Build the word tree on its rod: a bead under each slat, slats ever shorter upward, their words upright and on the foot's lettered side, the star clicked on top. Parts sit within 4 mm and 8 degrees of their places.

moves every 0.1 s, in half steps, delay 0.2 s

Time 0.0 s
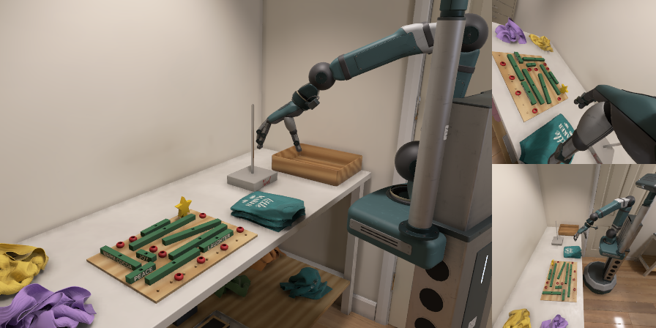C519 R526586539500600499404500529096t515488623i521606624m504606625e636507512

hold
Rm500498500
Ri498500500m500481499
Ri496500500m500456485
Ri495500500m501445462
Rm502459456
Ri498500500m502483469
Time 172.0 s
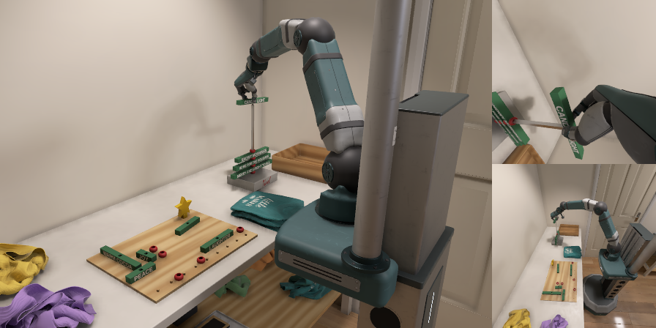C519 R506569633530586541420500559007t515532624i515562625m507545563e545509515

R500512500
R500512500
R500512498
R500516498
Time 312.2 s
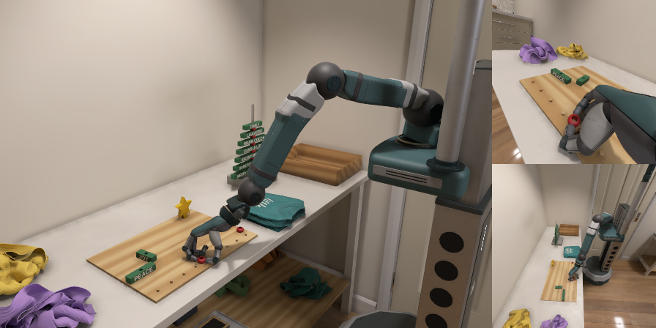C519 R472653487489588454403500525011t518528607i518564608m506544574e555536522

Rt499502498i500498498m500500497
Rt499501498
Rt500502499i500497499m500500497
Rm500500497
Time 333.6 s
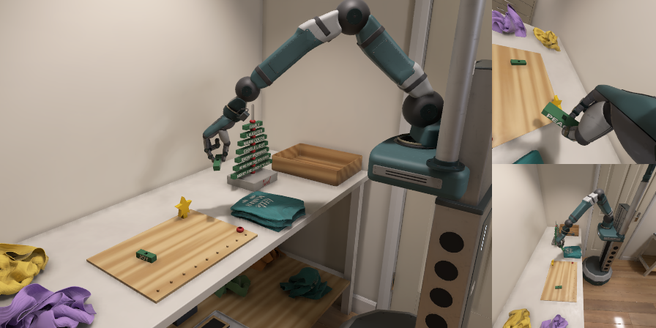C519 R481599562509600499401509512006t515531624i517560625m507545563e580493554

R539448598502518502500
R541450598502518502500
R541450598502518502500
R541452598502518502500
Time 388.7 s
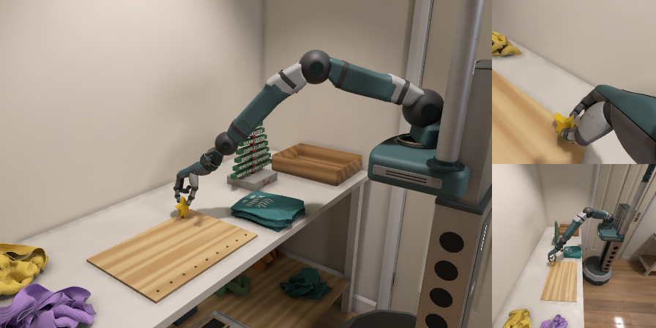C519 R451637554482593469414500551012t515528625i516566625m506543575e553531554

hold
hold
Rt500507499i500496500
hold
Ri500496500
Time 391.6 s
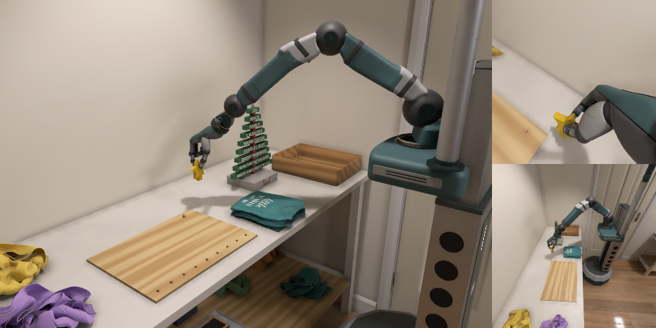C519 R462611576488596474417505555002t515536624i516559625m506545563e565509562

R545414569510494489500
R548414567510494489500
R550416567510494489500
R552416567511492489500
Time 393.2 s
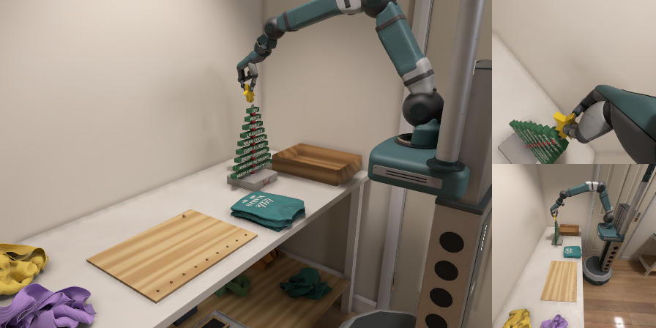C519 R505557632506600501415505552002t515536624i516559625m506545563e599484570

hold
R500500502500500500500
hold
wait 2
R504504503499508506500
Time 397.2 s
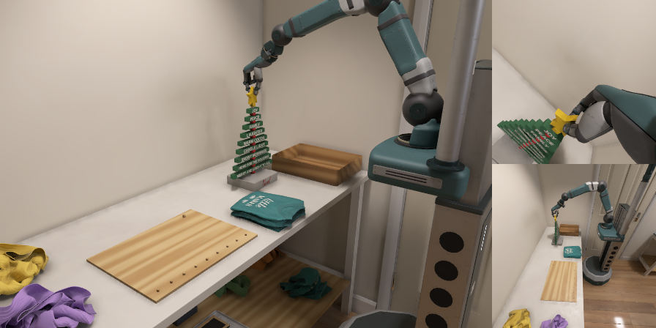C519 R508562637501600502419499558000t516537623i518559625m506545563e601484571

Rm500500499
R502500500t505531484
R502502500
R504506501
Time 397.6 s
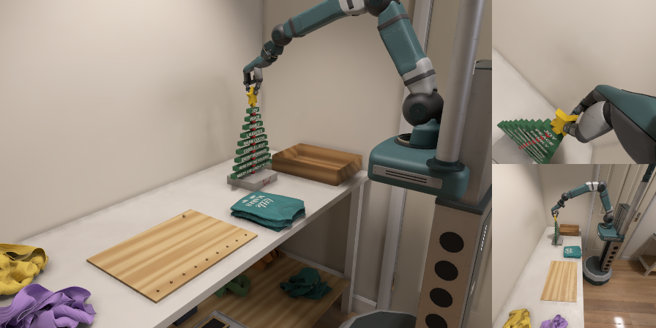C519 R508562637501600502419499558000t516537623i516559625m506545563e601484571

R502508500
R502508502
R502508502
R500512502
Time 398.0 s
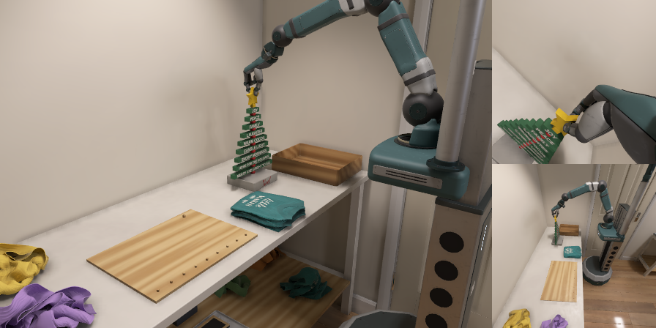C519 R509563637500600502419499558000t516537623i516559625m506545563e601484571

R500514502
R500516502
R500518502
R500522502
R500524502
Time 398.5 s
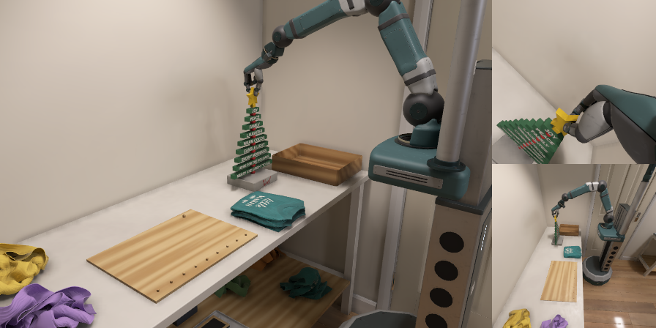C519 R509563637500600502419499558000t516537623i516559625m506545563e601484571

R502526502
R502528502
R502530502
R500534502
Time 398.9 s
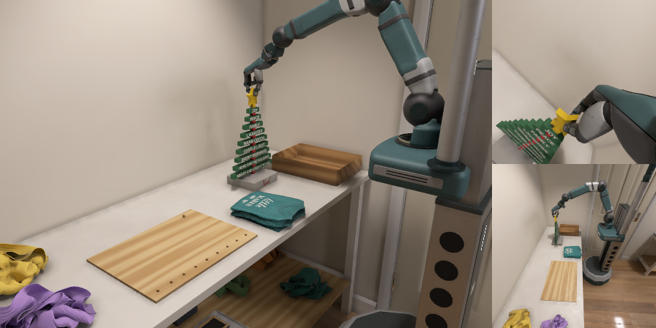C519 R509563637499600503419498558000t516537623i516559625m506545563e601484571

R497502504500500498500
R500502502498500498500
hold
hold
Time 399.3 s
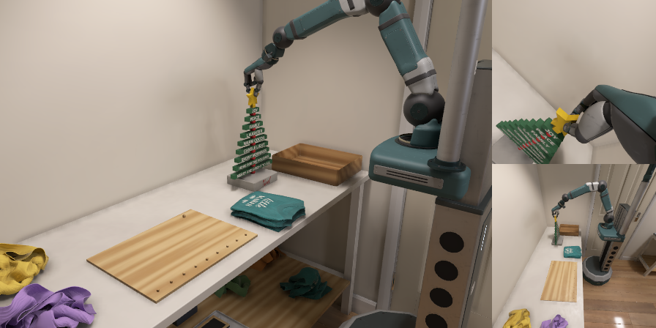C519 R508563637500600503419498558000t516537623i516559625m506545563e602484571

hold
R500504502
R500504502500500498500
R502500502
R502496500498500498500
R502494500
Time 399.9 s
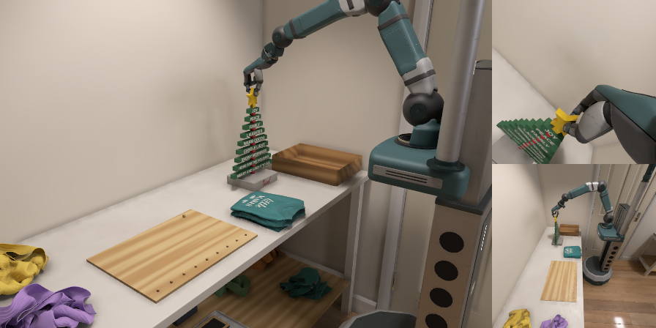C519 R508563637500600502419499558000t516537623i516559625m506545563e601484571

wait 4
R502498500
hold
hold
hold
R500500500
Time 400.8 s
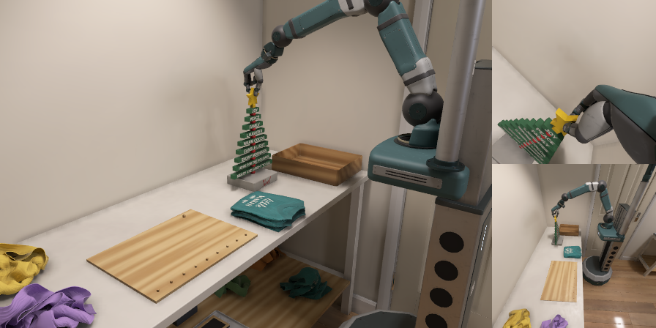C519 R508563637501600502419500558000t516537623i517559625m506545563e601484571

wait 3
Rt502525489i504476489
Rt500509497i501491497
Rt500499500i499501500
Rt500497500i499503500
R502500500t500496500i500505500
Rt500483500i500516500m500499505
Ri499514500m500499504
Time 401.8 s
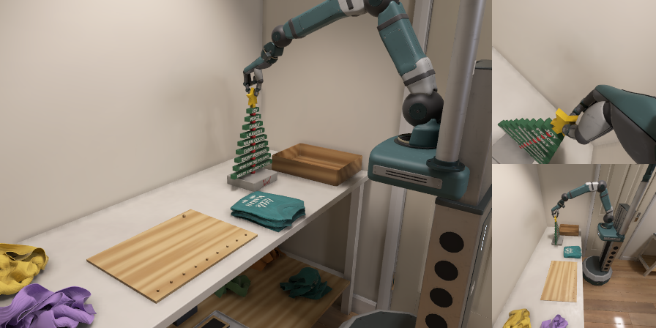C519 R508563637501600502419500558005t516534624i516562625m506545563e601484571

Rt499489500i499508500m500498508
Rm500500506
Rm500500506
hold
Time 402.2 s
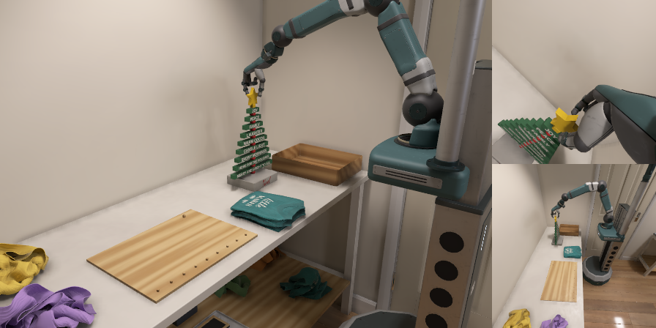C519 R509563637501600502419500558026t515519624i515575625m506543571e601484571

Rm500500502
hold
hold
R500480500t500488500i500512500
R502460502
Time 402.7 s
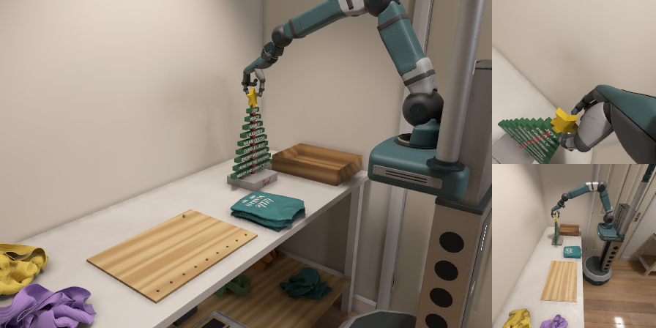C519 R509563637501600502419500558026t515518624i515575625m506543574e601484571

R509440505
R519432511500504500500
R541438524500508500500
R564456537500514500500
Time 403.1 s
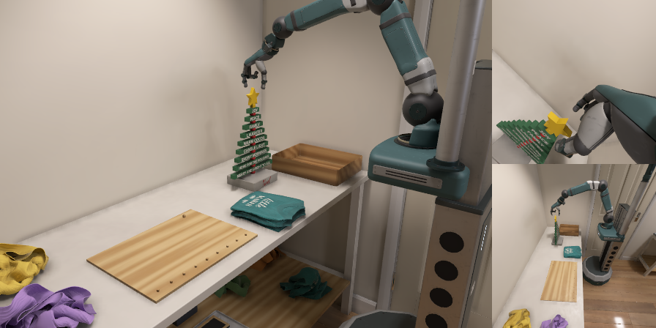C519 R510552638501600502419500559043t515507624i515587625m506543574e604482569

R582474547500516500500
R592486553500518500500
R594494553500520500500
R590496552500520500500
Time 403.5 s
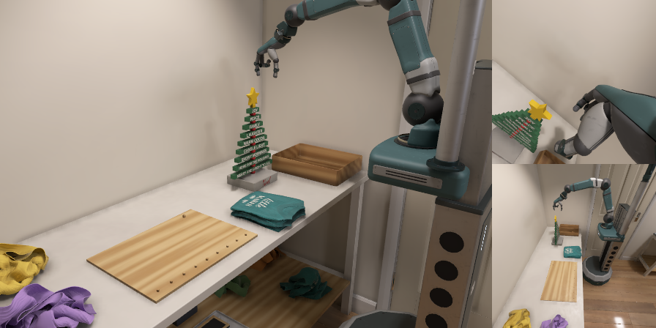C519 R523545645501600502425499566044t515506624i515587625m506543574e610480568

R573498542500516498500
R552500531500510498500
R530500518500506498500
hold
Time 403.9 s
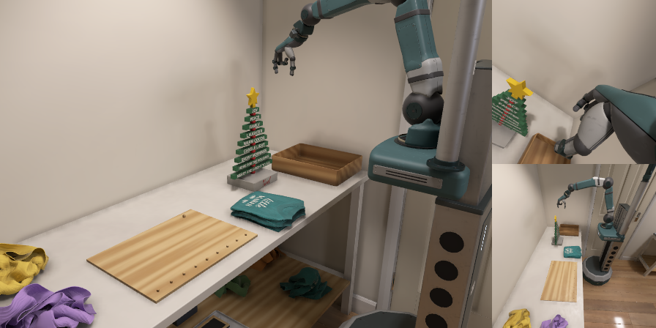C519 R540545654501600502435499576044t515506624i515587625m506543574e617478566

hold
R500500502
hold
hold
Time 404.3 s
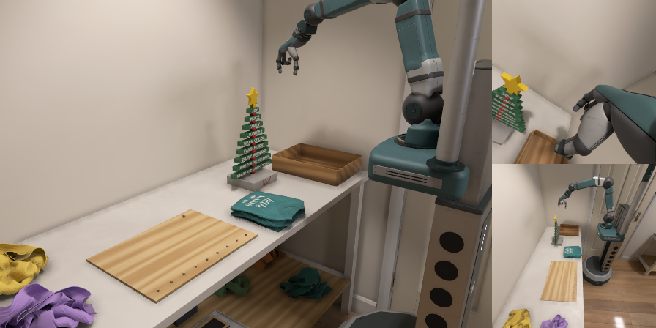C519 R542545655501600502436500576044t515506624i515587625m506543574e617478566

hold
hold
hold
hold
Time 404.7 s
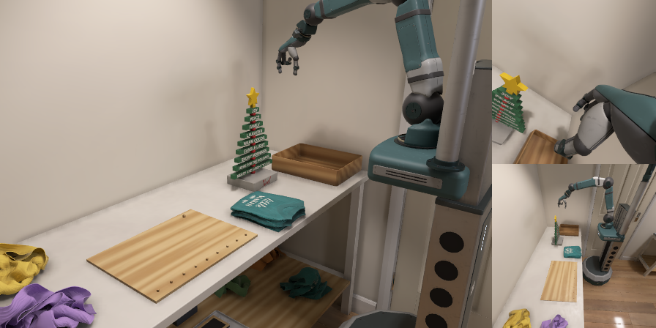C519 R542545655501600502435500576044t515506624i515587625m506543574e617478566

hold
hold
hold
hold
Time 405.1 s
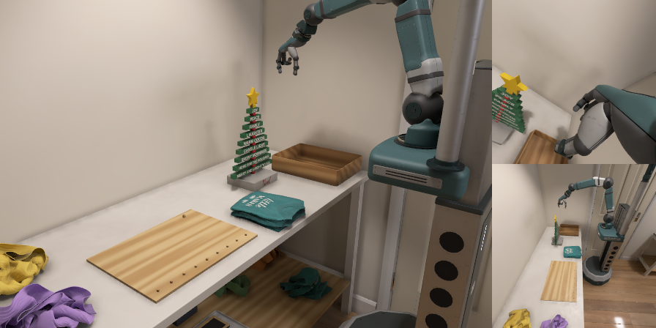C519 R542545655501600502435500576044t515506624i515587625m506543574e617478566

done
